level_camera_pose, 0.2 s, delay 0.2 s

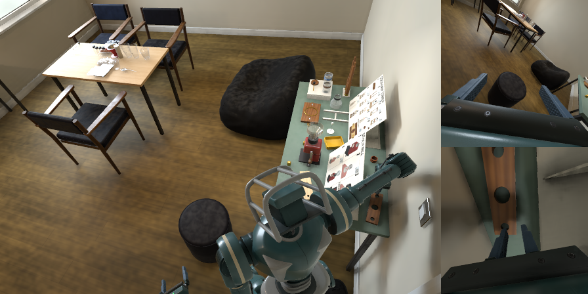R 664 1430 792, 5 100 -1, -96 6 28, 28. L -401 1361 374, -27 35 90, 86 -32 39, 110. Base. Camera 2224, -10 76 64, 99 13 0
R666857448505600499404506528028 L400840343473535590586468539110 B500500500

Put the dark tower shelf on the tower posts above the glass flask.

R660860436500600500410500544028 L400840344
